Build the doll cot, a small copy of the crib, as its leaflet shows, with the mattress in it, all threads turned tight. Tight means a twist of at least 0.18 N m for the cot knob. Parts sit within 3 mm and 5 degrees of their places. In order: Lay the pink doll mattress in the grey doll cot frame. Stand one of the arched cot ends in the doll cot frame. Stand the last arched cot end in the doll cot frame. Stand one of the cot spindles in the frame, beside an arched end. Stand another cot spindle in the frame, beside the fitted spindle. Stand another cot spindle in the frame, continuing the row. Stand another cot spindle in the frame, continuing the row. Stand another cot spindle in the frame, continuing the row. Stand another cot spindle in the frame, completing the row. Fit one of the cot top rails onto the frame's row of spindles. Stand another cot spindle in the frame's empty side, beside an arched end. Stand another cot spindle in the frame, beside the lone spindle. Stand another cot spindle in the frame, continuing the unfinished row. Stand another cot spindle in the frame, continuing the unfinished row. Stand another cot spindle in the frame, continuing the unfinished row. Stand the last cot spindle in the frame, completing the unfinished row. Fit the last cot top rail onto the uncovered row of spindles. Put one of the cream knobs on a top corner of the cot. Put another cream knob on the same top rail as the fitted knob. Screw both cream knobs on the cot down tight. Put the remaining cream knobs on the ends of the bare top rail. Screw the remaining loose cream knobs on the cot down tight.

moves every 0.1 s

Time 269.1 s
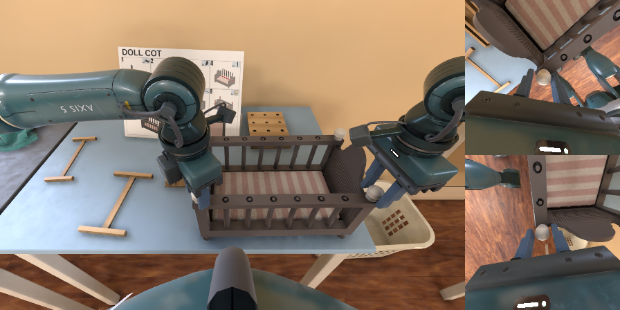C545 R567586309500600500474500597035e628530266 L484587308500600501565500424035e409538305 E500545

R500500500500448500500 L500500500500447500500
R500500501500449500500e500499500 L500500500500447500500
R500500500500450500500 L500500500500448500500
R499500500500449500500 L500500500500447499500e501496500
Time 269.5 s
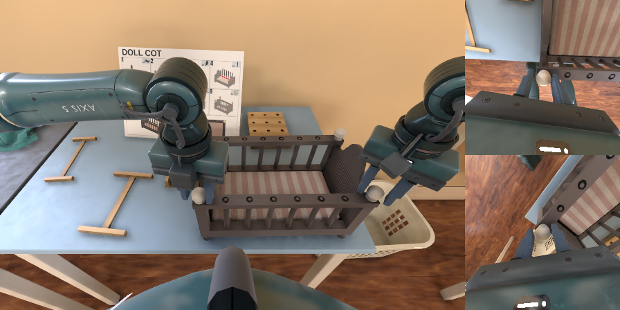C545 R567586309500600500415500553035e628530266 L484587307499600501600501490035e409538306 E500545

R500501500500449500500 L500500500500447499500
R500500500500449500500 L500500500500447500500
R500500500499449500500 L500501500500448500500
R500500500499449500500 L501499500501448500500e500495500
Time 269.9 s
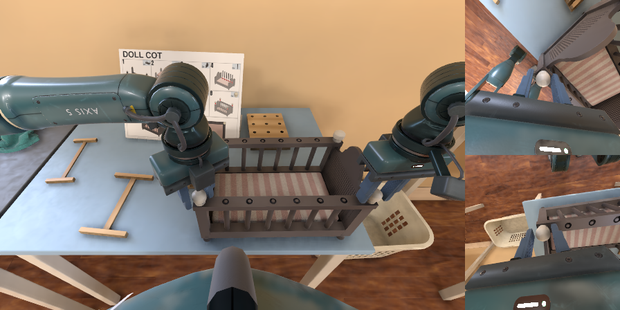C545 R567588309500600500402500481035e628532266 L484588308499600500578501563035e409538306 E500545

R500500500500449500500e500502499 L500499500501448500500
R500499500500449501500 L500499500500447499500
R500499500500449501500 L500500500500448499500
R500501500500449500500 L500501500500448500500
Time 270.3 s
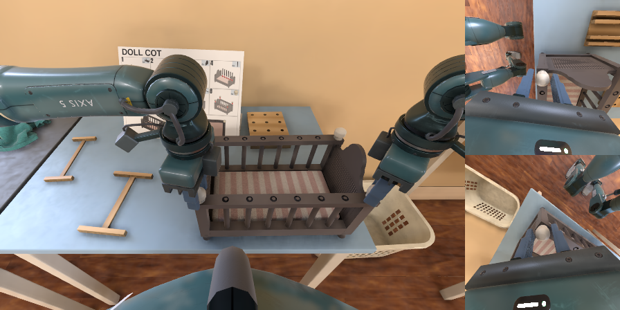C545 R567586309500600500441500419035e628531266 L484586308500600500512501599035e409535305 E500545

R500501500500450500500e500498500 L500500500500448500500
R500500500500450500500 L500500500500447500500
R500499500500449500500 L500500500501447500500e498493499
R500500500500449500500 L501500500501448500500
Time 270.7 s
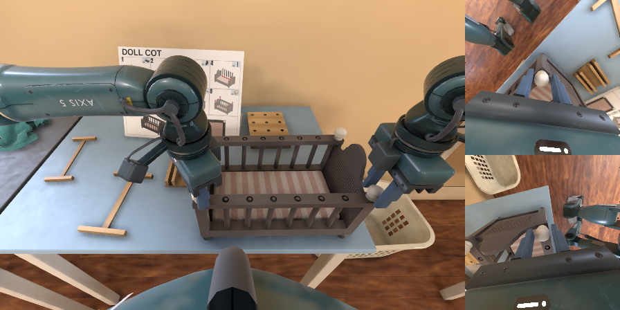C545 R567586309500600500502500400035e628531266 L484586307500600499448501585035e409534305 E500545

R500500500500449500500 L500500500500448500500
R500500500500449500500e500499500 L500500500500448499500
R500500500499450500500 L500500500500448499500
R500500500500449500500 L500500500500447500500
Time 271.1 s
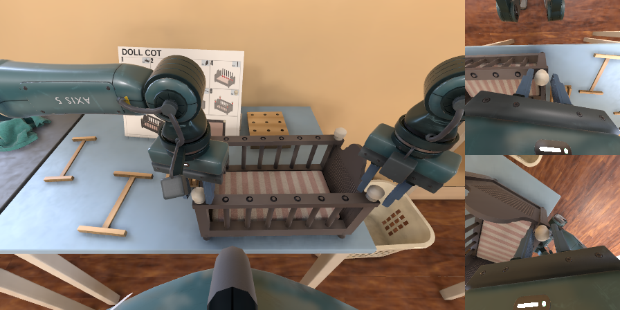C545 R567586309500600500576500434035e628531266 L484586307501600499401501516035e408532305 E500545

R500501500500449500500 L500500500500447500500
R500500500500449500500 L500500500500448500500
R500500500500449500500e500499500 L500500500500447500500
R500500500500450500500 L500500500500448500500
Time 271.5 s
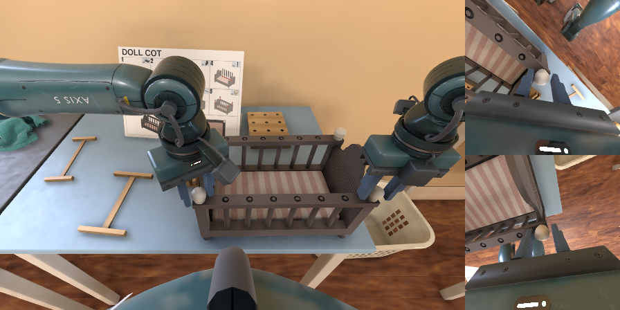C545 R567586309500600500600500504035e628532266 L484587307501600499418500442035e408531305 E500545

R500500500500453500487 L500500500500452500487
R500500500499471500500 L500500500500470500500
R500500500500494500500 L500500500500493500500
R500500500500522500500 L500500500500522500500
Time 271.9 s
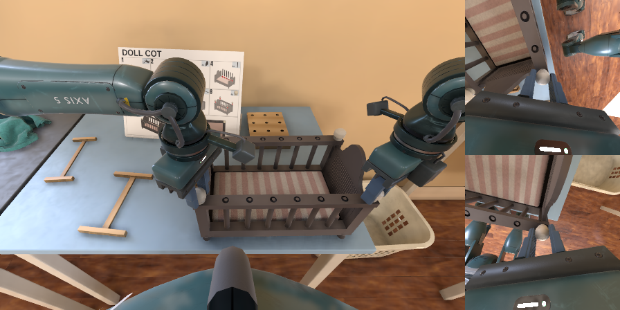C545 R567587309500600500590500545026e628533266 L484587308501600500451500413026e408531305 E500545

R500500500500543500500e499496500 L500500499500545500500
R500500500500553499496 L500500499500555500495e500501500
R501500500500555499500 L499500499500557500500
R501500500500555500500 L499500499500557501500
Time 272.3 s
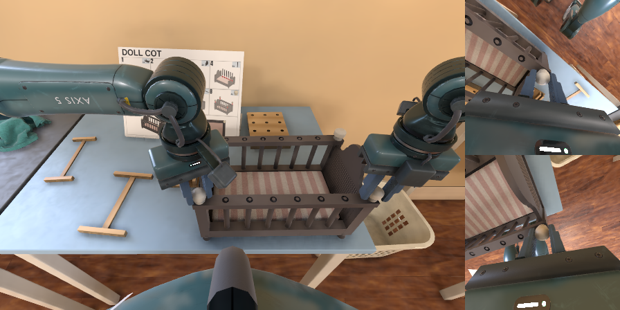C545 R567587309500600500597500476025e628531266 L485587308501600500405501467026e408532305 E500545

R501500500500555500500 L499500499500556501500
R501500500500555499500 L498500499500557501500
R501500500500555499500 L498500499499557501500
R501500500500555499500e501498499 L498500499499557501500
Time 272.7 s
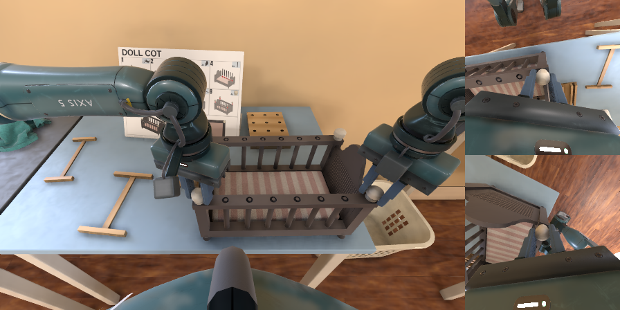C545 R567587309500600500559500419025e628532266 L485587308501600500408501538026e409534305 E500545

R502500500500555499500 L497500499500556501500
R502500500500556499500 L497500499500557501500
R502500500500555499500 L497500500500557501500
R502500499500554499500e500498499 L497500500500557501500
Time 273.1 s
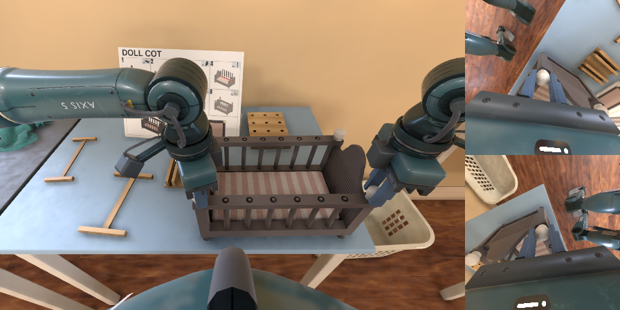C545 R567587309499600500474500403025e628532266 L485587307500600499475501597025e409536305 E500545

R502500499500556499500 L497500500500557501500
R502500499500555499500 L498500500500556501500e500499500
R502500499500555499500 L498500500500557501500
R502500499500555499500e500497499 L498500500501557501500
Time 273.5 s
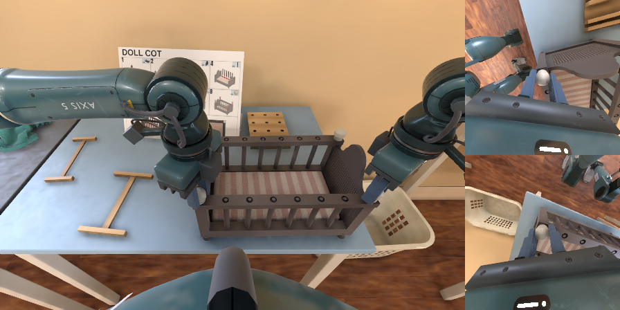C545 R567587309500600500412500452025e628531266 L485587307500600499555500584025e409536305 E500545

R501500499500555499500 L498500501501556501500
R501500499500555500500 L498500501500557501500
R501500499500555500500 L498500501500557501500
R501500499499555500500e499497500 L498500501500556501500
